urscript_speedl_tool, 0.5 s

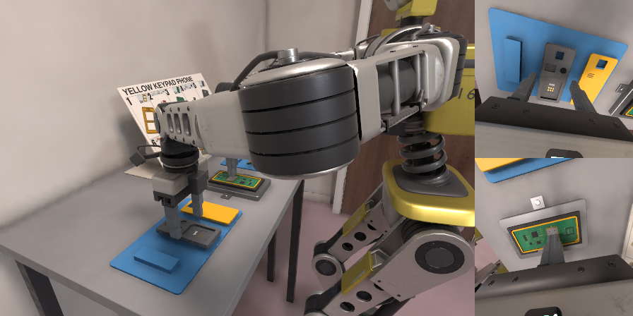R -22 323 669, 0 100 0, -90 0 43, 0. L -108 325 447, 0 100 0, 43 0 90, 66. Base. Camera 362, -1 39 92, 100 2 0

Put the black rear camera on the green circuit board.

speedl(in_tool([-0.197, -0.009, -0.025, -0.01, 0.00, 0.00]), a=5) # right
rq_move(220) # right
speedl(in_tool([0.000, 0.000, 0.000, 0.00, 0.00, 0.00]), a=5) # left
rq_move(102) # left
set_base([0.000, 0.000, 0.000])
